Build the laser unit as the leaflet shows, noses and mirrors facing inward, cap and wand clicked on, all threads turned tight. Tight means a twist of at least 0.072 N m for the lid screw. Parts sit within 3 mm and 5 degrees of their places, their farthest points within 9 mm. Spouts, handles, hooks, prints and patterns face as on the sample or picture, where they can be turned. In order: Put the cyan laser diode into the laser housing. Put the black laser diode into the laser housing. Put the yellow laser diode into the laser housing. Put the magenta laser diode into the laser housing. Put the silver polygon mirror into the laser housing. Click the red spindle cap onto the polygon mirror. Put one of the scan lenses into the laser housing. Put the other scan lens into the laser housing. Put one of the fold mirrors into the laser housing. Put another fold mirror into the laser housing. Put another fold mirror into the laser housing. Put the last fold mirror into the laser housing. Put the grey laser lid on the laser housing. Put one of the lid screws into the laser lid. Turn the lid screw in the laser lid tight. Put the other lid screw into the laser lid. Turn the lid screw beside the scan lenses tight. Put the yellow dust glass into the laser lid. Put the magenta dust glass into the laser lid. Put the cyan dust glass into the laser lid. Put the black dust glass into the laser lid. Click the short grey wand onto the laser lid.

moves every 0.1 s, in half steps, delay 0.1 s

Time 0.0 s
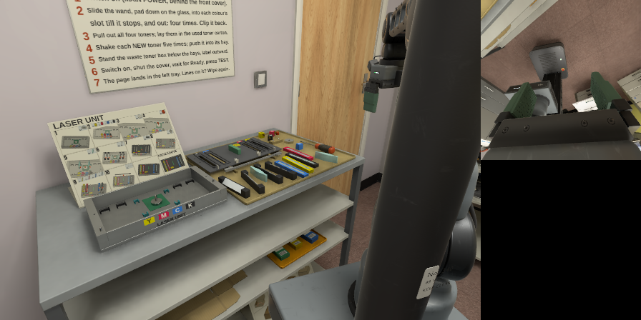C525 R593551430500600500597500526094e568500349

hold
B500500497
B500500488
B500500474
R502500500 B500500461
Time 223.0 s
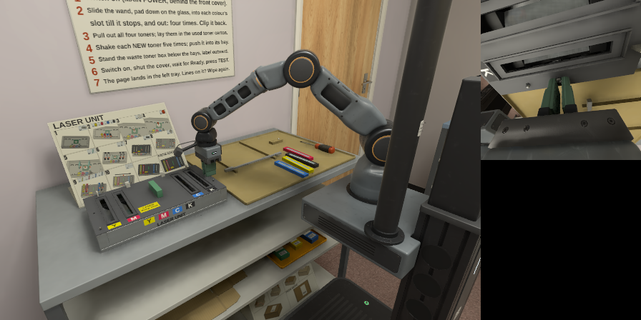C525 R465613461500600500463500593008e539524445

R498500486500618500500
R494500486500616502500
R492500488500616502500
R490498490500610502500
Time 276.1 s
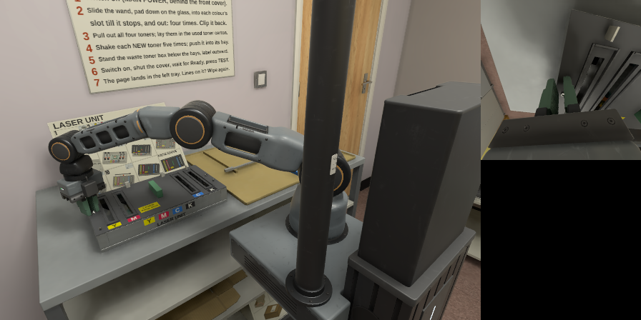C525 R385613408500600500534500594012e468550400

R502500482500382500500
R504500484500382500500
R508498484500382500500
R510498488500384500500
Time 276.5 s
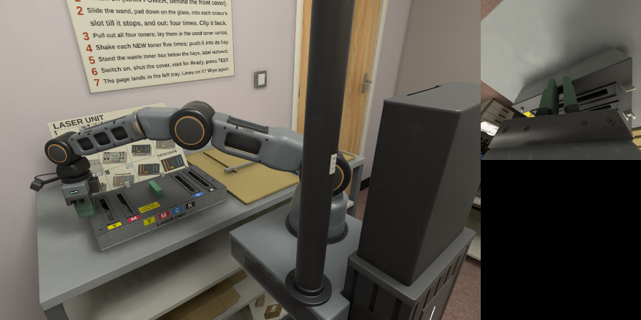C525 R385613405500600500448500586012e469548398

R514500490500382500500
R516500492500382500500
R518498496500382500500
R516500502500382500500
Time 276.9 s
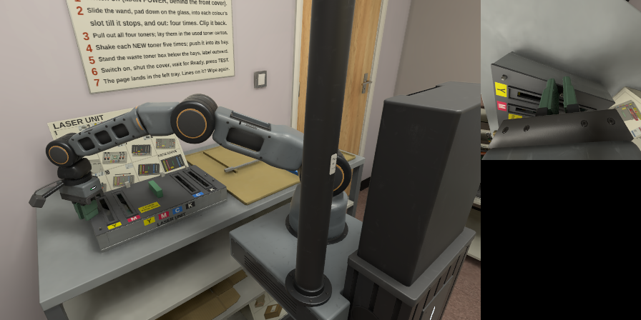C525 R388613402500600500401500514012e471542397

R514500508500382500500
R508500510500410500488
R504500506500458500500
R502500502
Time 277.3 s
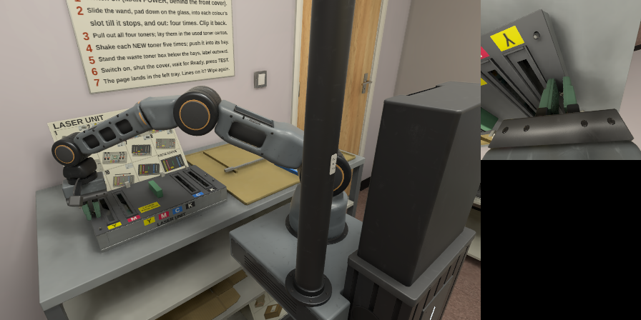C525 R391613404499600499417499444012e472540398

hold
hold
hold
R498500498500526500500
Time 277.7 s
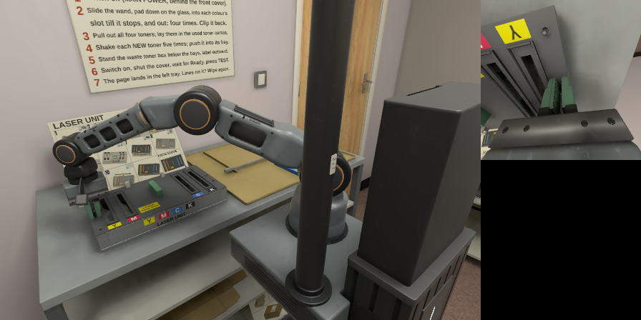C525 R391613404499600500418499443008e472540398

R492500496500572500500
R488500496500606500500
R486500498500616500500
R486500502500616500500
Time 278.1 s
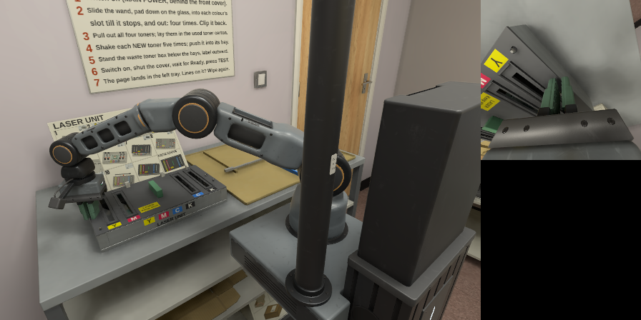C525 R389613403500600500400500509008e471543398

R486500504500616500500
R488500508500620500500
R490498510500618502500
R492498512500616502500
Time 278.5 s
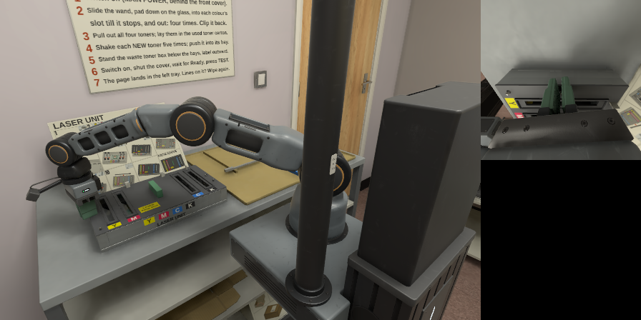C525 R386613405500600500444500583008e469547399

R494498514500618500500
R498498514500618500500
R500498514500616500500
R504498514500616500500
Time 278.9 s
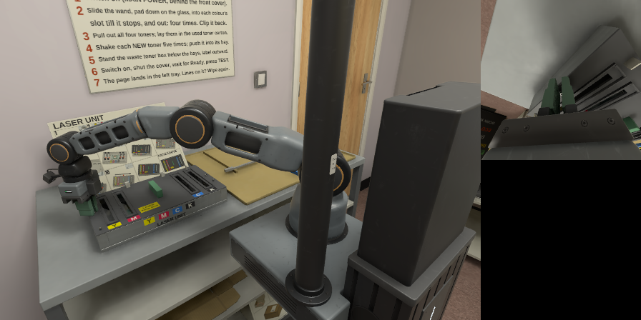C525 R386613407500600500528500596008e469548400

R506498514500618500500
R506498510500592500500
R504498506500544500500
R500498502
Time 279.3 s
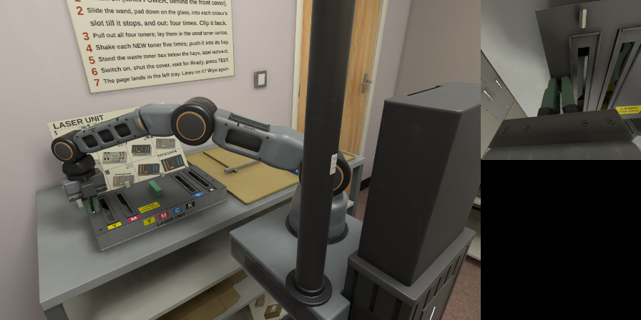C525 R387613409500600499579500561008e469547401

hold
hold
R500498502500500500510
R500498502500500502503
R496498500500474502500
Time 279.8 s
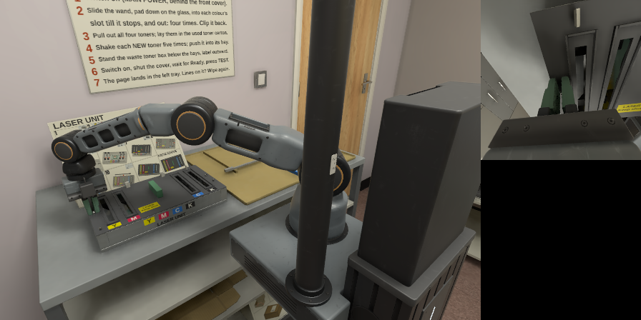C525 R387613409500600499580501560008e470546401

R490498496500426500500
R488498492502394500500
R492500490502382500500
R496502482500380500500
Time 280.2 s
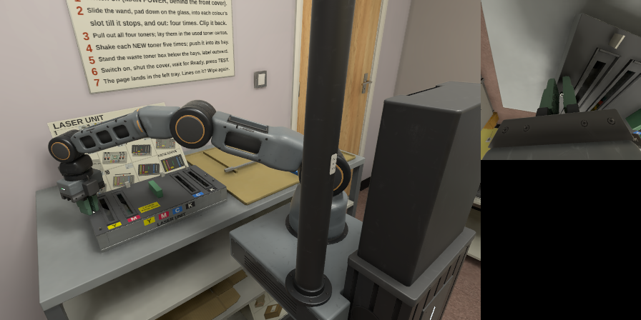C525 R385612408499600500523500597011e468549400

R502502482500382500500
R506500486500384500500
R508498486500384498500
R510498488500382500500
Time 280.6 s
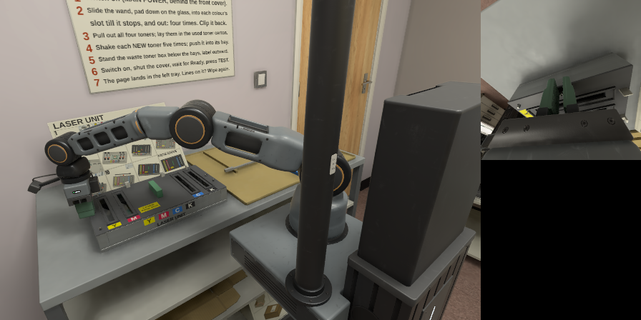C525 R386613404500600500439500579011e469548398

R514500490500382500500
R516500494500382500500
R516500496500382500500
R516500500500382500500
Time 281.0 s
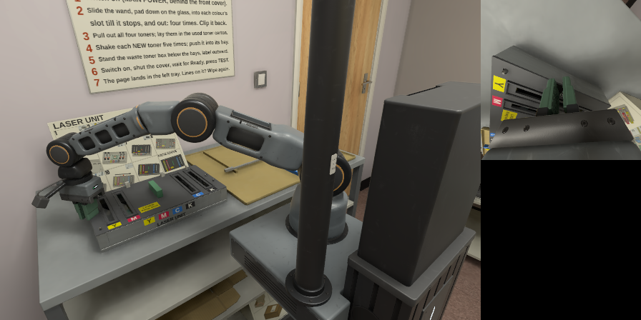C525 R389613403500600499400500503011e471543398

R514498506500384500500
R510500510500408500489
R504500506500456500500
R502500502500488500500
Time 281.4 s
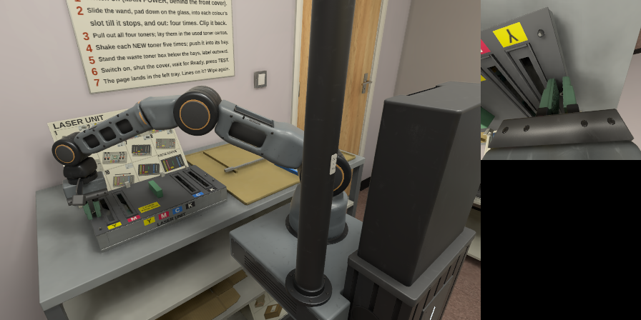C525 R391613404500600500418499443009e472540398

hold
hold
hold
R498500498500528500500
R492500496500574500500
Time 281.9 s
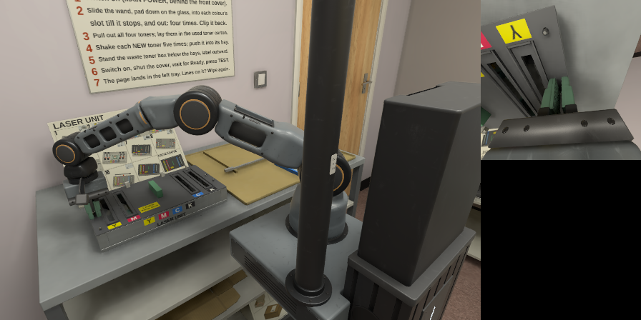C525 R391613404500600500413499450008e472540398

R488500496500604500500
R486500498500616500500
R486500502500618500500
R486500504500618500500
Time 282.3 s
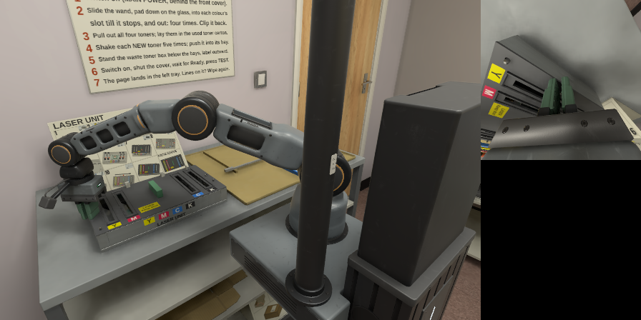C525 R388613403500600500405500530008e470544398

R488500508500618500500
R490500510500616502500
R492500512500618502500
R494500514500618500500
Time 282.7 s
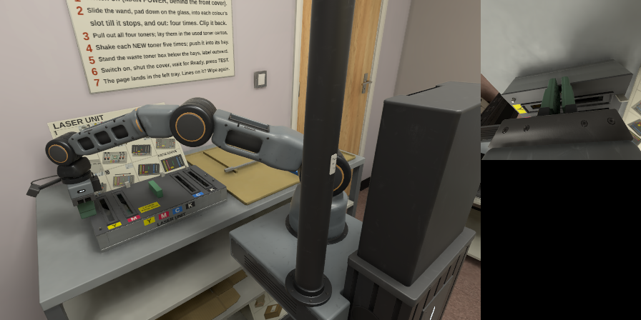C525 R386613405499600500462500593008e469547399

R498500514500620500500
R500500514500616500500
R504500514500616500500
R506500514500618500500
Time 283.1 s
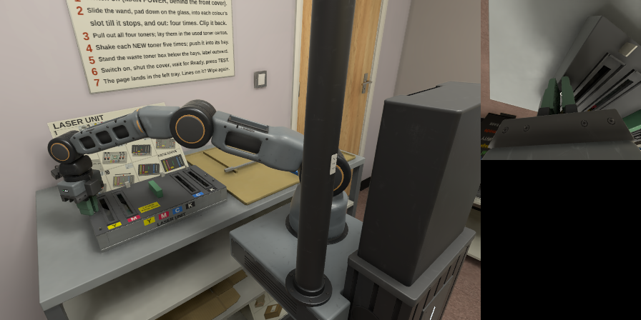C525 R386613408500600499548501588008e469548400

R506500510500592500500
R502498506500544500500
R500498502
hold
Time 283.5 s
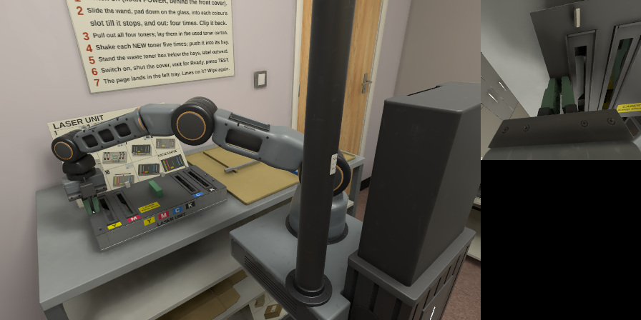C525 R387613409500600499580500560008e469547401

hold
R500498502502498502510
R500498502502498502504
R496498500500472500500
R490500496500426500500
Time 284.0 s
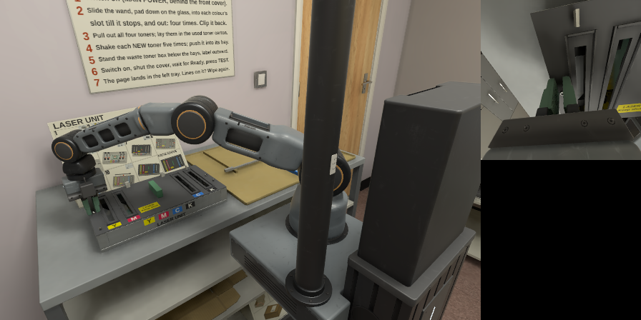C525 R386613408499600500575501566017e469547400

R490500496500394500500
R492500488500382500500
R496500482500382500500
R502500482500384500500
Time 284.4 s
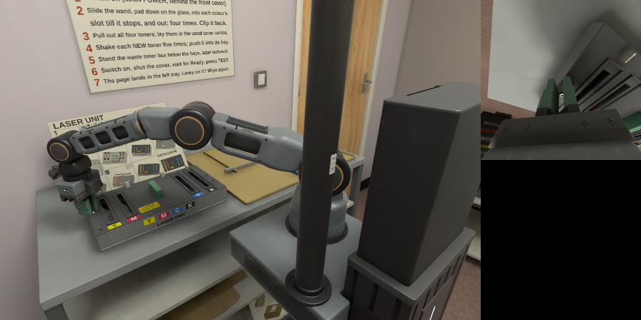C525 R385613407499600499501501600012e468549400

R506500484500382500500
R508500486502382500500
R510498488502384500500
R512498490500384500500
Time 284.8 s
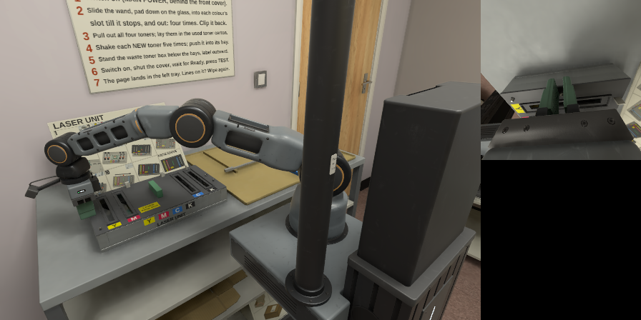C525 R386613404499600500424499565012e469546398

R516500494500382500500
R518500496500382500500
R516500502500382500500
R514500508500382500500
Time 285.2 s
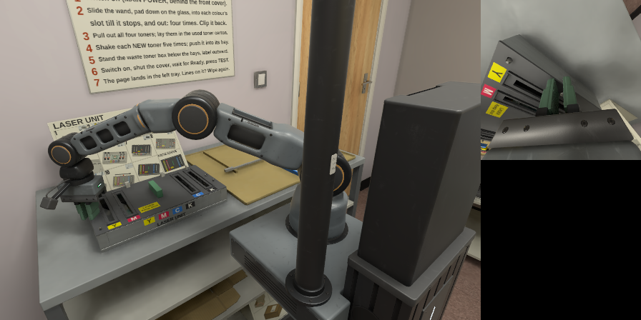C525 R390613403499600500402499481012e472541398

R510498508500410500488
R504500506500456498500
R500500504
hold
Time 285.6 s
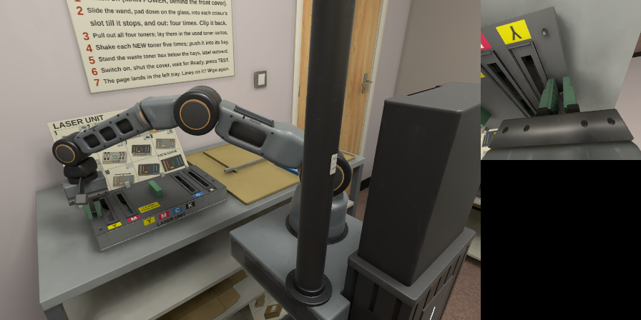C525 R391613404500600499418500443012e472540398

hold
R500500500500500502500
R498500498500526502500
R492500496500572500500
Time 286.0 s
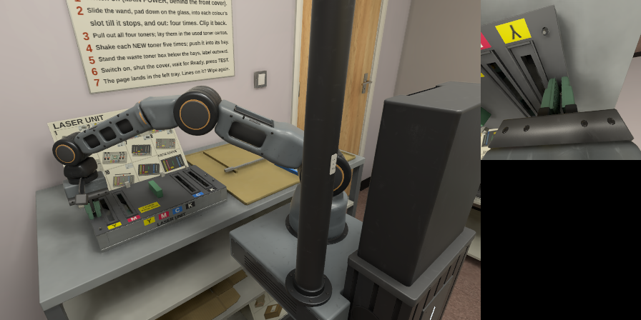C525 R391613404499600499414499449008e472540398

R488500496500606500500
R486500498500616500500
R486500502500618500500
R486500504500616500500
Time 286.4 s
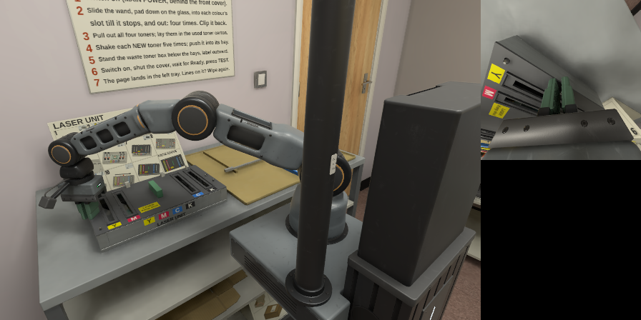C525 R388613403500600500405500530008e470544398

R488498508500618500500
R490498510500620502500
R492498512500616502500
R494498514500618500500
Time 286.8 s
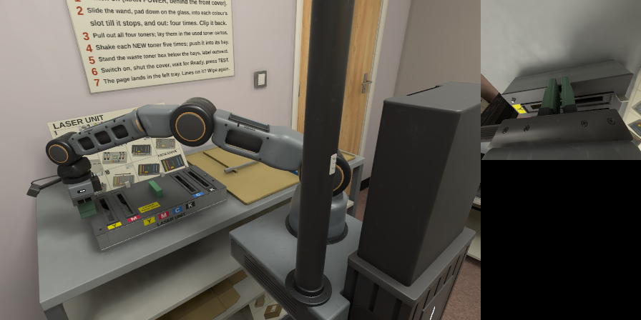C525 R386613405499600499462500593008e469547399

R498498514500618500500
R500498514500618500500
R504498514500616500500
R506498514500618500500
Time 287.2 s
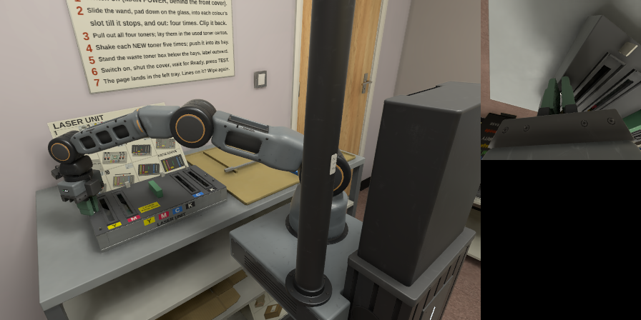C525 R386613408500600499548501587008e469548400

R506498510502590500500
R502498506502544500500
R500498502500512500500
hold
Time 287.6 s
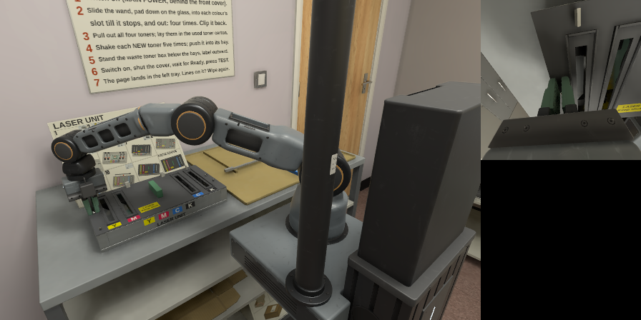C525 R387613409500600500580500560008e469547401

hold
R498498502500498502510
R498498502500498502504
R496498500500474500500
R490498496500426500500
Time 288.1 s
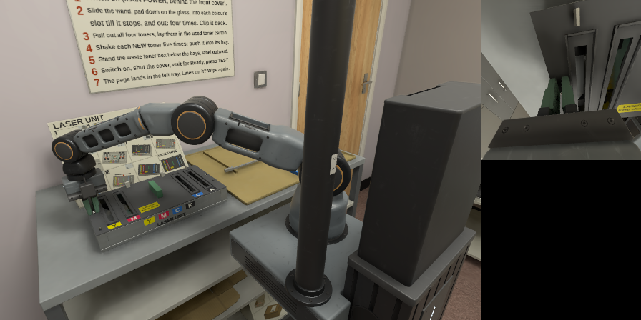C525 R387613409500600500578501562008e469547401

R488500492500392500500
R492500488500384500500
R496500484500382500500
R502500482500382500500
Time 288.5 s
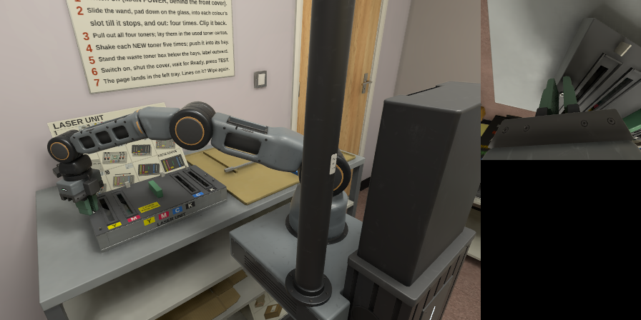C525 R385613407500600499513501599012e468550400

R506500482500382500500
R508500486500384500500
R510500488500382500500
R514498490500382500500
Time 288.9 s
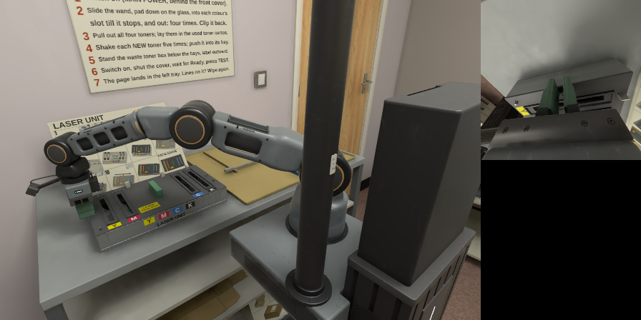C525 R386613404500600500431500572012e469547398

R516500494500382500500
R516500496500380500500
R516502502500382500500
R514502510500384500500
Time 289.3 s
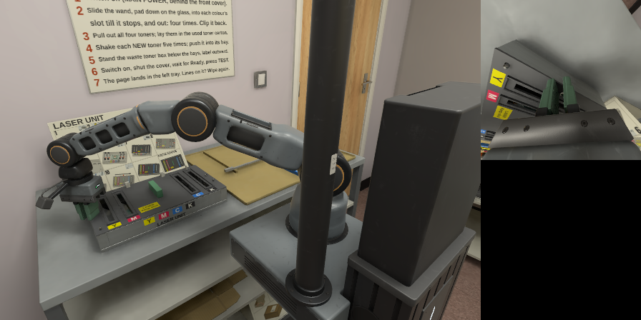C525 R389613402500600500400500492012e471542398

R508502512500408500488
R504502508500456500500
hold
hold
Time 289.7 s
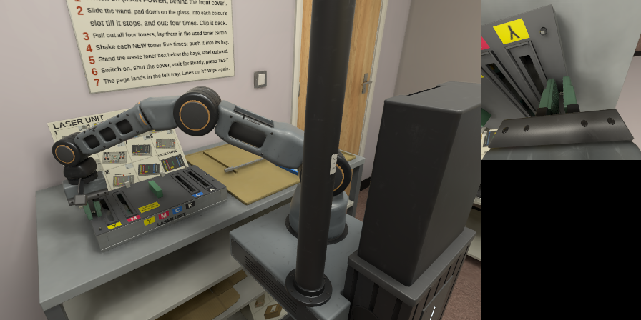C525 R391613404500600500418499443012e472540398

hold
hold
hold
hold
R496502500500528500500
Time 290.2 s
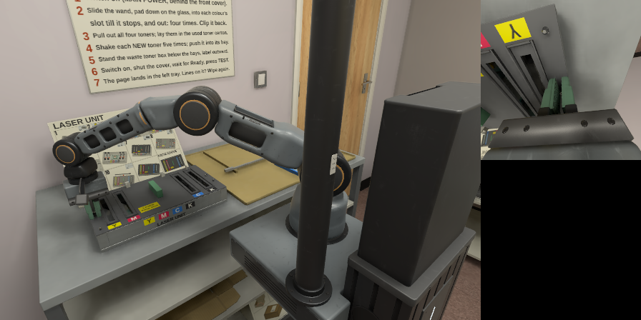C525 R391613404500600500418499443008e472540398

R492504498500574500500
R488504498500606500500
R488504500500618500500
R488504502500620500500
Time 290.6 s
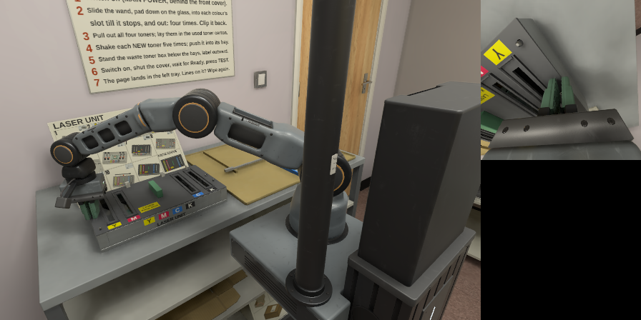C525 R389613403500600500400500496008e471543398

R488504506500620500500
R490504508500618500500
R492504510500618500500
R494504512500620500500
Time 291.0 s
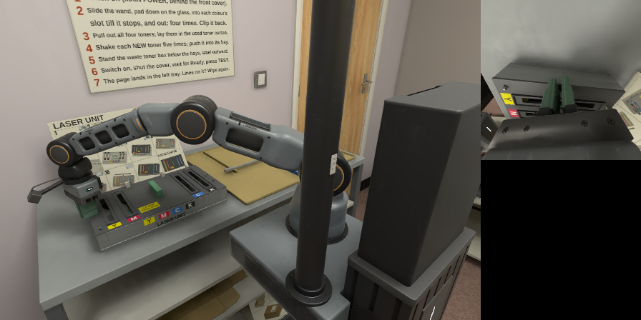C525 R387613404500600500434500575008e469547399

R496504514500620500500
R498504514500622500500
R500504514500620500500
R502504514500620500500
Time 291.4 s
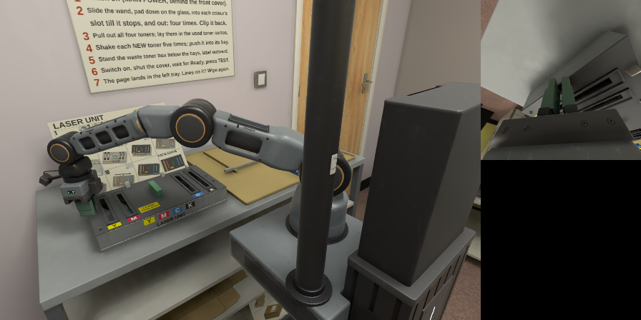C525 R386613407500600500517500599008e469548400

R506504512500620500500
R506504510500594500500
R504504504500546500500
hold
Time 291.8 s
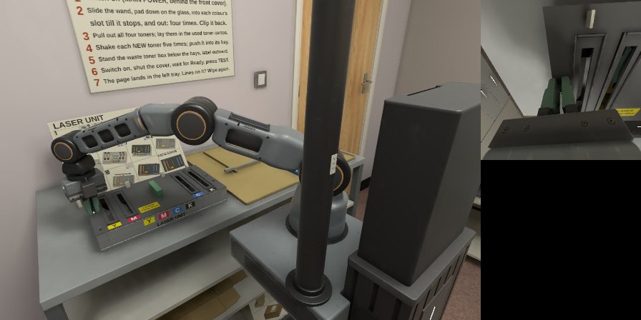C525 R387613409500600500578501563008e470546401

hold
R500504502500502500510
R500504502500502500504
R500504500500494500500
R492502498500452500500
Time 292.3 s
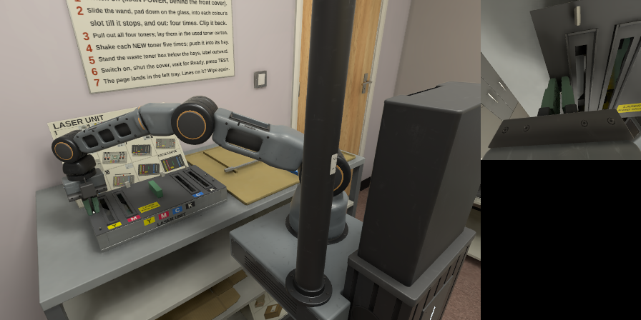C525 R387613409500600500579501561008e470546401

R486498496500406500500
R488498492500386500500
R494498486500382500500
R500498482500384500500
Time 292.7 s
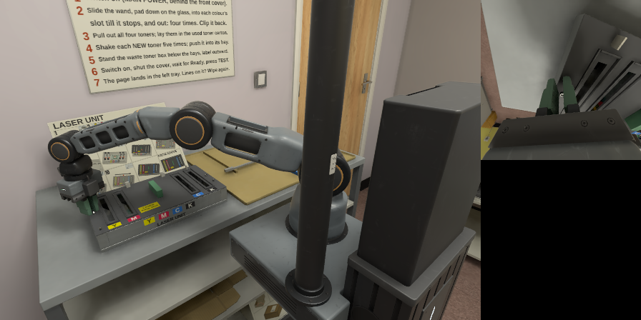C525 R385613408500600500523500597012e468550400

R502498482500384500500
R506500484500382500500
R510500488500384500500
R512498490500384500500
